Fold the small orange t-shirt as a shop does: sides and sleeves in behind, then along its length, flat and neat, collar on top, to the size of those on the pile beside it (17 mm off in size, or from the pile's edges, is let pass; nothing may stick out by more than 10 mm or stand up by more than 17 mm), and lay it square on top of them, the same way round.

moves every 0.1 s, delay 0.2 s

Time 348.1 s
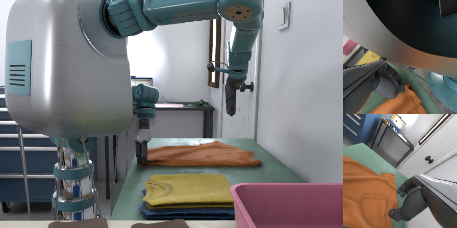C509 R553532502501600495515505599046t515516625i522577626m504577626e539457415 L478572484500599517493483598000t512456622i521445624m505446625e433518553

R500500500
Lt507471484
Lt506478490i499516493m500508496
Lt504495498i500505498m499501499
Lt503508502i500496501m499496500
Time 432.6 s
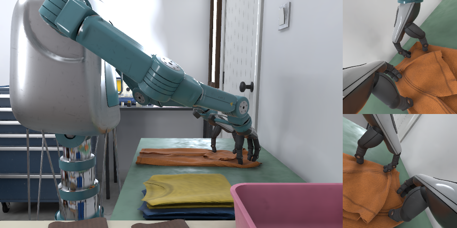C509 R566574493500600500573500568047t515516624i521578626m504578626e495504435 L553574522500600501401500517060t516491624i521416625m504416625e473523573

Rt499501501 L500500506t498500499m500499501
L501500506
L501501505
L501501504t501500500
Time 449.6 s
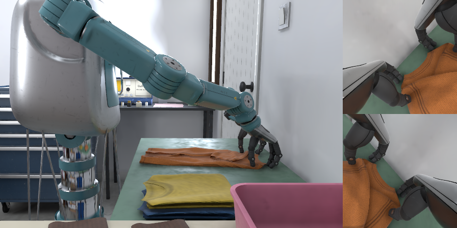C509 R577574484494600500598506517044t515518624i521576625m504576625e497503443 L577574522495600501400495507043t515483625i521424625m504424625e494500553

Rt502522495i500486497m501493498 L497503500t502479496i500513498m500506499
R498503498t503531490i499479495m501489497 L497502500500501501500t502480495i500513497m500507498
R498502499500500501500t503528489i499481494m500489497 L497502500500501501500t503473490i499519495m501511497e501499505
R498500500t502516494i500488497m500491499 L498501500t502481493m500510498e502497504
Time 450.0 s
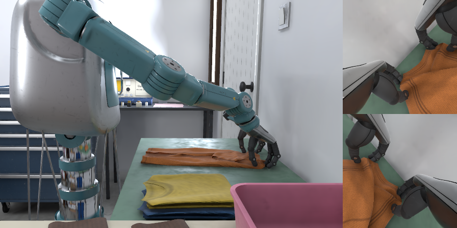C509 R576575484494600499598506517012t517539620i521562623m504569623e496504442 L576575522494600500401494508017t516464621i521435623m504430624e493501555

R498500500500500501500t501506499i500493499m500496500 L499500500500501501500t500491498i500507499e501498504
R498501499499501501500t500502501i500495500m500499501 L498500500t500496499i500506499m500502501e501500504
R498500499499501501500t499499502i500497500m500499501 L498500500500501501500t500500501i500504500e500500504
Rt499498502i500497500m500499501 L498501500t500501501m500500502e500499503
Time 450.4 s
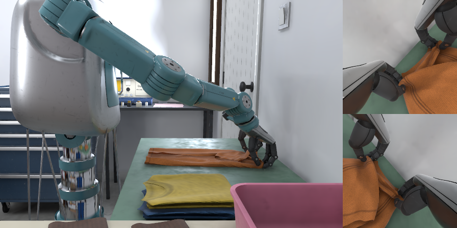C509 R575575484493600499598507517002t517544619i521560624m504562623e496504441 L576575522493600500401493509002t516456620i521439623m504439622e494501556

R497501500500500501500t499495502i500499500m500500501 L497501500500501501500t500504502i500501500m500499501e501499503
Rt499490503i500503501m500502501 Lt499509503i500498501m500498502e501499504
R499501499t499487503i500505501m500503501 Lt499512503i501496501m500497501
Rt499488503 Lt499512503i501495502m500497501
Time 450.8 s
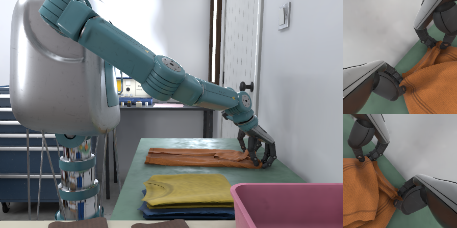C509 R574574484492600498598508516007t516539622i521560624m504563625e496504441 L575575522492600500401492510007t516461622i521439624m504438624e494500558

R500502499t499490502i500504501 Lt500510502
Rt500493501 L499502500t500508501i500496501
Rt500494501i500503501 Li500496501
Li500496501
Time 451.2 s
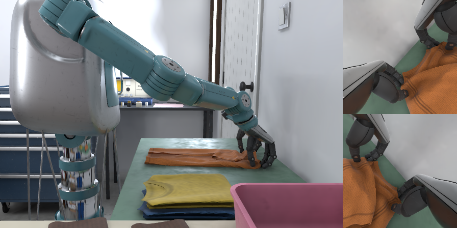C509 R574574484492600498598508516021t515528624i521564625m504565625e496504441 L574574522492600500401492510022t515473624i521437625m504435625e494500558

Li500496501
Rt500499500i501502501 Li500497501
R500503499500501501500t501505499i500499500m500499500 Lt500498500i500499500
R499503499t501512497i500495498m500497499 L499503500501501501500t501489498i500506499m500503499
R498503499500501501500t502520494i499489496m500494498 L498503499501502501500t502477493i499513495m500507497
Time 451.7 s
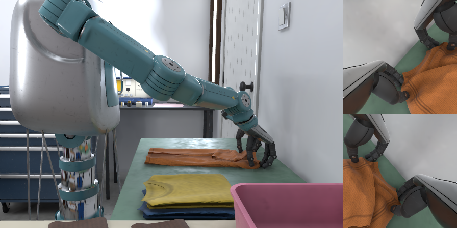C509 R574574484491600499598509516021t515529624i521564625m504564625e496504441 L574574522492600500401492511022t515473624i521437625m504435625e494500559

Rt503526490i499483494m500492497 L497502499501502501500t504468486i499521491m500511495
R499502499500501500500t503527487i499483493m500491496 L498501500500502500500t503472487i499519492m500510496
R499501499t503525488i499483493m500492497 L498501500500502500500i499517493
R498501499t503526487i500482492 L498501500500502500500i499518492m500504499
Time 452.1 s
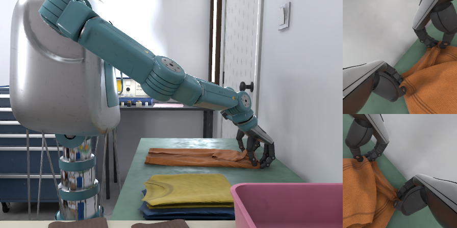C509 R573575484491600499598509515003t516540621i520557623m504558623e496504440 L574575522491600502401491513000t516459621i520444623m504445621e494501559

R498501499500501500500t504526487i501481492m501493498 L498501501500502500500t504475488i501520492m501505499
R498501499t503527486i500480491m501492497 L498501501500502500500t506475487i503521491m501506498
R498501500t502528486i495481492 L498501500t506474487
Rt501527486 L499501500500501500500t504475488i501521491m500506498
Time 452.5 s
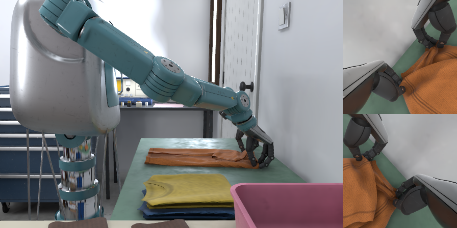C509 R572574483491600499599509514002t517541622i522557624m505557623e496505439 L573575522491600502402491516000t516459621i522444624m505446622e494502561

Rt503525488i500481492m500493497 Lt502479491i496518493m500505499
Rt503523489i503482493 L500501500t503484493i496516494m500501501
Rt503522490i503483493m500494498 Lt504488495i498515494
Rt504528486i501479491m500492497 Lt506477489i499523490m500504499
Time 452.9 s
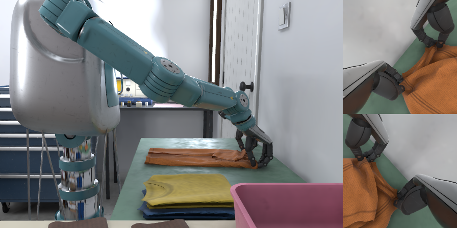C509 R572574483491600499599509514001t516540622i520557624m505556623e495505439 L572574522491600502402491517000t513456621i522444625m505450622e494502562

Rt503530485i498478490m500491496 Lt506474487i498524489m500505498
Rm500491496 Lt506473486i499525488
R500502499t504531484i501477489 Lt507472485i499526487m501505497
Ri498477489m501490496
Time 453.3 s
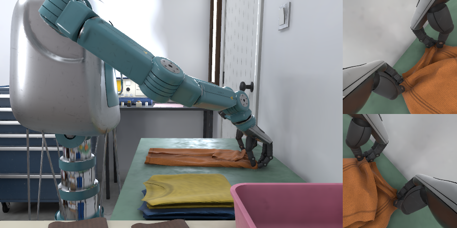C509 R572574483491600499599509514001t517541623i522557625m504556624e495505439 L572574522492600502402491517000t513456621i521444625m504451622e494502562

hold
Lm500506497
hold
hold
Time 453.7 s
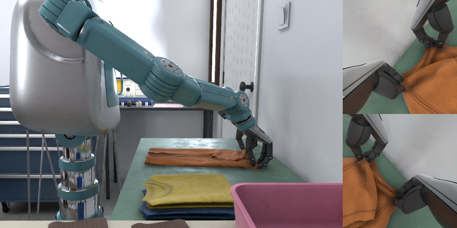C509 R572574483491600499599509514001t517541623i521557625m505555624e495505439 L572574522491600502402491517000t513456622i521444625m505451622e494502562

R500501500 L500501501
R499500500500500499500 L499499500500501499500
R499498500500500497500 L499498500500501498500
R498495500500500496500i498476489 L498496500499501497500
R497493500500500495500t503531483 L497493501499501495500
R496492501500500495500e497500487 L495492500499501495500
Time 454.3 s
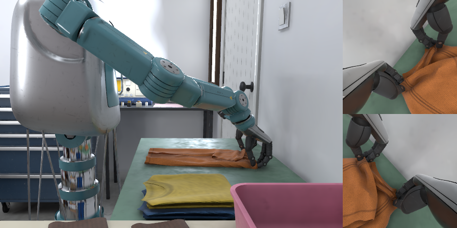C509 R572573483495600499599506514000t517541623i521557625m505555624e495506436 L572573522494600501402494518000t513456622i521444626m505451622e493503565

R495492500500500495500t503532483m500489495 L494491500499501495500
R494491500500500494500 L494491500499502494500
R492492501500500493500 L493492500499501494500
R492491501500500493500 L492492500499501493500
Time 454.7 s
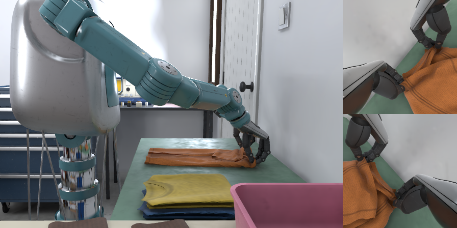C509 R570570483502600499599499514000t517540623i522556625m505555624e493507430 L570570522501600500402501520000t513456622i521444626m505451622e491505574

R490491501500500493500 L490491500499501492500
R488491501500501492500i497476488 L488490501500501492500
R487492502500501492500 L486491501500501492500
R486492502499500492500 L486492501499501492500
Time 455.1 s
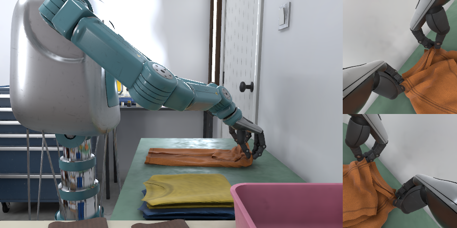C509 R566566484513599499598488513000t517541623i522556625m505555625e489509425 L567566522513599499403513521000t513456622i521444626m505451622e487509581

R486493501499500491500t503533483 L486493500499501492500
R485494501499501491500 L485494500500500492500
R485495501500501492500 L485495501500500492500
R484496501500500492500i497475488m499488494e490506493 L485496501500501491500
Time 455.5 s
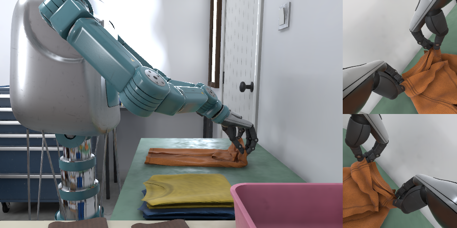C509 R561562485526597498596475513000t517541623i522556625m505556625e484513421 L561562522525597498406525522000t513456622i521444626m505451622e481513587

R484496502499501492500e490506494 L484496501500501491500i498527487
R484496501499501492500t503533482e490507495 L483497501500501492500
R485498501500500493500i498474487 L485498501499501493500e489505509
R488499501500500494500m502488494 L488499501500500495500t506472485m500506497
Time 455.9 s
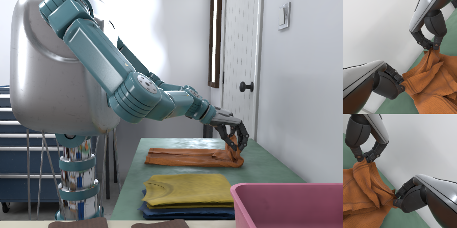C509 R554560485538592497592462512000t516541623i521557626m503555625e479516418 L554560523539592497411538523000t514456622i522444626m505451622e474517592

R491500501500501496500 L491499500500500496500
R493500500500501497500 L493500501500500497500t506471484
Lm500506497
hold
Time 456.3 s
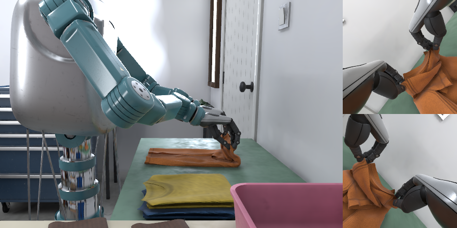C509 R549559485545589497589456511000t517541623i522556626m504556625e476518417 L550559523545589497413544523000t514456622i522444626m505452622e471518594

hold
Li497527486
hold
R498499501499500499500 L498499500500500499500
R495498501499499498500 L495498500500500498500
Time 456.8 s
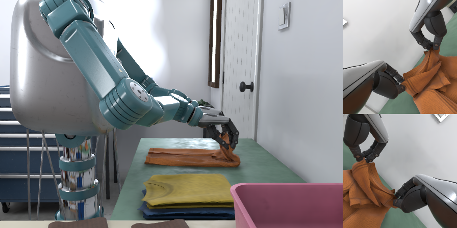C509 R549559485545589497589455511000t517541623i522556626m504556625e476518417 L550559523545589497413544523000t514456622i522444626m504452622e471518594

R492497501500499497500 L492498500500500497500
R490497500500500496500 L490497500499500496500
R489497500500500496500 L490496501499500496500
R489496501500500496500 L489496501500500496500
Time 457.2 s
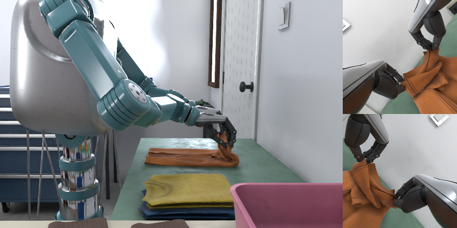C509 R546558486549587497587452512000t517541623i522556626m504556625e474519416 L547558523549587497415548523000t514456622i522444626m504452622e468520595

R489496501500500496500 L489495501500500496500
R489496501499500496500 L489496501500500496500
R489496501499500495500 L489496500500500495500
R490496501500500496500 L489497500500500495500
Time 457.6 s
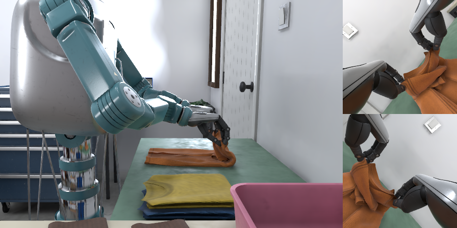C509 R542556486554584496584447512000t517541623i522556626m504556625e471521415 L542556524554584496418553523000t514455622i522444626m504452622e464521597

R492497500500500497500 L492497500
R494498500499500497500e499499498 L494498501499500498500
hold
R499499500 L499500500
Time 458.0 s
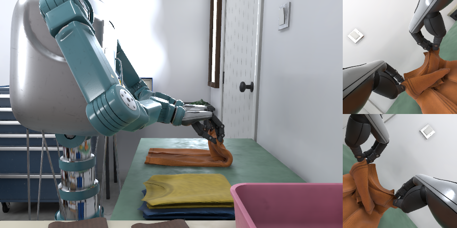C509 R538554486559581496581442513000t517541623i522556626m504556625e469521415 L538554524558581496422558523000t514455622i522444626m504452622e461522598

hold
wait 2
B498500500
B489501500
B474503500
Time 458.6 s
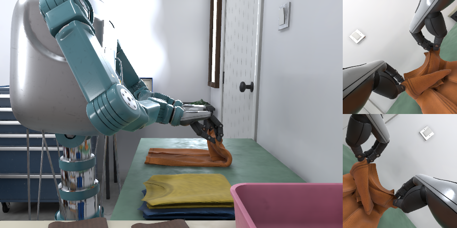C509 R538554486559581495581442513000t517541623i522556626m504556625e469521415 L538555524558581496422558522000t514455622i522444626m504452622e460522598

B460505500
B450505500
B447505500
B451505500
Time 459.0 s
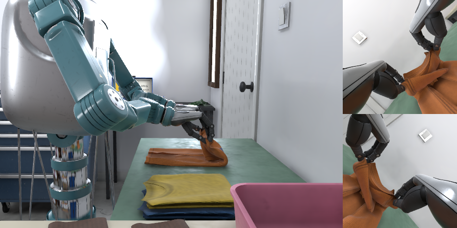C509 R522554487559581495581442513000t517541623i522556626m504556625e453521416 L522555525558581495422558522000t514455622i522444626m504452622e444522599

B460505500
B473503500
B489501500
hold
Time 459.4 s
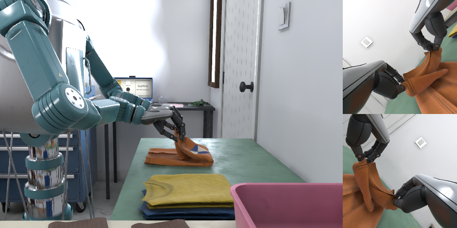C509 R503554489559581495580442513000t517541623i522556626m504556625e435521417 L503554527559581495422558522000t514455622i522444626m504452622e425522601

hold
hold
hold
hold
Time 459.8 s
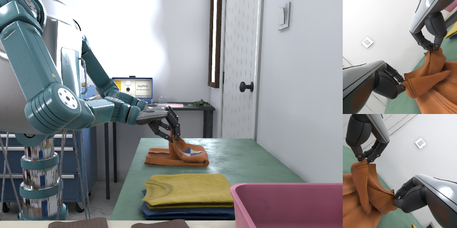C509 R504555489559581495581442513000t517541623i522556626m504556625e435521417 L504555526558581496421558522000t514455622i522444626m504452622e426522601

hold
hold
R498500500 L498500500
R495501500500500499500 L495501500500500499500
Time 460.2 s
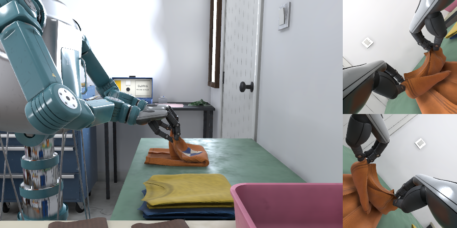C509 R503554489559581495581442513000t517541623i522556626m504556625e435521417 L504555526558581496422558522000t514455622i522444626m504452622e425522601

R492502500500500498500 L492502500500500498500
R490502501500500497500 L490502501500500497500
R489503501500499497500 L489503501500499497500
R487504501500499497500 L487504500500499497500
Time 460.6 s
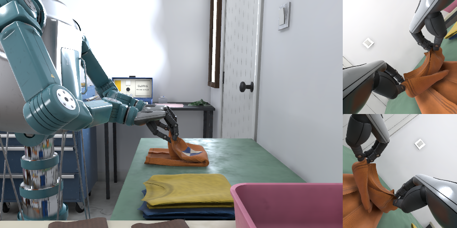C509 R500555489561579495579440513000t517541623i522556626m504556625e432522417 L501555527561579496423560522000t514455622i522444626m504452622e423523601

R486505500500500496500 L487504500500500496500
R487505500500500496500 L487505501500500496500
R488506501500500497500 L487506501500499496500
R488506500500499497500 L488506500500499496500
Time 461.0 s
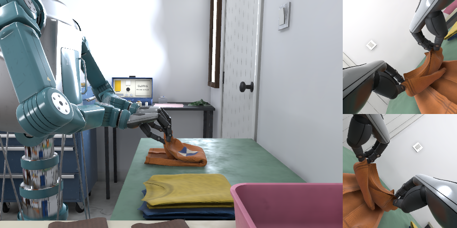C509 R495557489565576496576436513000t517541623i522556626m504556625e428524417 L495557527565576496426564522000t514455622i522444626m504452622e418525602

R488506501500499497500 L488506500500499497500
R489506500500499496500 L489506500500500497500
R489507501e496502501 L490507500500500497500
R489508500500500498500 L490508501500499497500
